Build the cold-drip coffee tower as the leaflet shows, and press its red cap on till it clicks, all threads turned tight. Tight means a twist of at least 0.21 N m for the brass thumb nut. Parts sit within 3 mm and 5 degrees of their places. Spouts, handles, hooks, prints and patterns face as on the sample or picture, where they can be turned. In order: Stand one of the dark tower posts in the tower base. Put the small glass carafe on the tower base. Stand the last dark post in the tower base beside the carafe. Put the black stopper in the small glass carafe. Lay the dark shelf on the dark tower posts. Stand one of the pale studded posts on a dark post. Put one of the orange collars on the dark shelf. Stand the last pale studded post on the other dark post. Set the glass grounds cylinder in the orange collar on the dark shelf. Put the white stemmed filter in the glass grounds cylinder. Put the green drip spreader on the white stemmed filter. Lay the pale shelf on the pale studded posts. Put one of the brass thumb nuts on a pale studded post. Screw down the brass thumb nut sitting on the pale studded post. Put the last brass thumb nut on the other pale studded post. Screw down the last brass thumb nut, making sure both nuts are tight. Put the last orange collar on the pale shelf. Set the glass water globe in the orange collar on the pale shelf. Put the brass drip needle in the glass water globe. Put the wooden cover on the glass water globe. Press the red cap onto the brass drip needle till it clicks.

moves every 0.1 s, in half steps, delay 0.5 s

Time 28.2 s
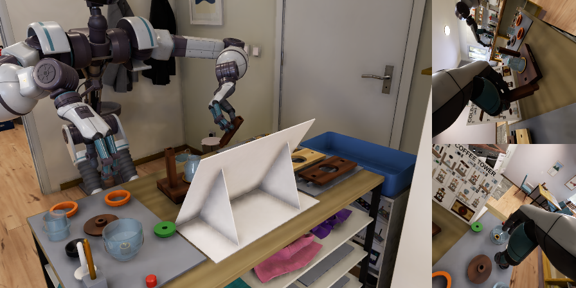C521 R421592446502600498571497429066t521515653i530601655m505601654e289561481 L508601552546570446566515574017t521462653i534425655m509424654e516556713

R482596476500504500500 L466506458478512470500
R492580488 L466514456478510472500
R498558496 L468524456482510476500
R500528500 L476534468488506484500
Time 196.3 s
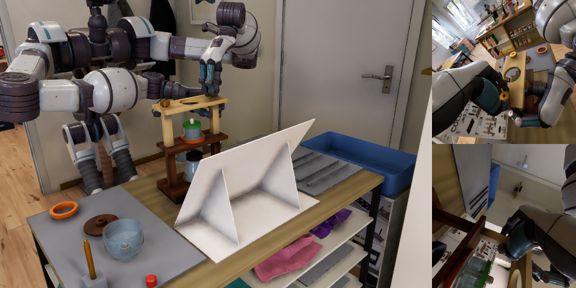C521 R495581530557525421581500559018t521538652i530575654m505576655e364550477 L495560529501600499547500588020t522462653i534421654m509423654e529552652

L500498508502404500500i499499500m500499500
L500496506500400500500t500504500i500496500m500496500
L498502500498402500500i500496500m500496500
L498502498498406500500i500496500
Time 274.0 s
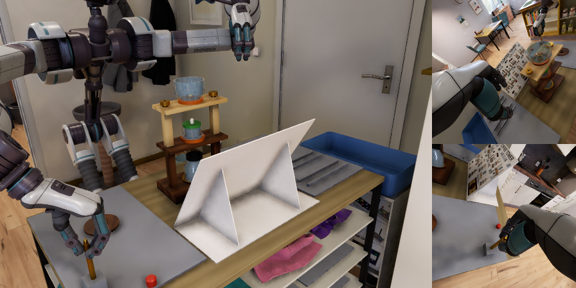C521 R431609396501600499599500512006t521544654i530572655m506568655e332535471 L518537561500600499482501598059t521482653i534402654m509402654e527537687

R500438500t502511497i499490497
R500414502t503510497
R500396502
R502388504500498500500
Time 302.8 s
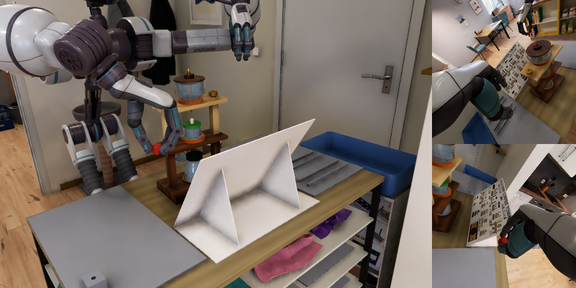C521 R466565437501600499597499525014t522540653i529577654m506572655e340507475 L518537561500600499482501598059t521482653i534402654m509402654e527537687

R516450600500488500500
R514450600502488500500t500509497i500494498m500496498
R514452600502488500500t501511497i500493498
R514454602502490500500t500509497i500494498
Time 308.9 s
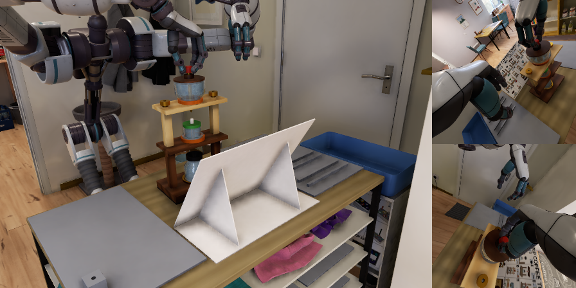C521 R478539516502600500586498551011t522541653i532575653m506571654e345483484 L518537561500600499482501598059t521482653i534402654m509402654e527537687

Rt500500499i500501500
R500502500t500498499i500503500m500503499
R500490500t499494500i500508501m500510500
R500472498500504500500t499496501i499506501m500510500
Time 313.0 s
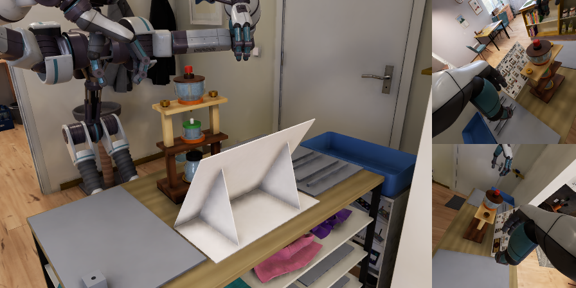C521 R439537469501600500590499543061t521517653i530598654m506598655e308496480 L518537561500600499482501598059t521482653i534402654m509402654e527537687

done
